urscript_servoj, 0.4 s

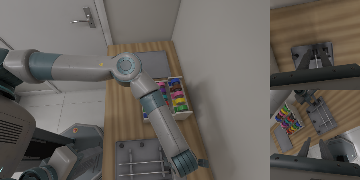R joints 97 26 -74 138 -93 86 -38, 426 4 1081, 25 33 -91, -42 -81 -41, 36. L joints 90 9 -108 68 93 -71 69, 721 26 837, 7 2 -100, 17 -98 0, 34. Torso joints 690. Base. Camera 575 7 1556, -8 47 -88, 99 11 -3
servoj([1.7006, 0.4459, -1.2993, 2.4073, -1.6250, 1.4935, -0.6571]) # right
rq_move(183) # right
servoj([1.5674, 0.1616, -1.8918, 1.1844, 1.6177, -1.2464, 1.2034]) # left
rq_move(187) # left
set_torso([0.690])
set_base([0.000, 0.000, 0.0000])

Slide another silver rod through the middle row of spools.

servoj([1.5513, 0.1581, -1.8935, 1.1739, 1.6083, -1.2362, 1.2023]) # left
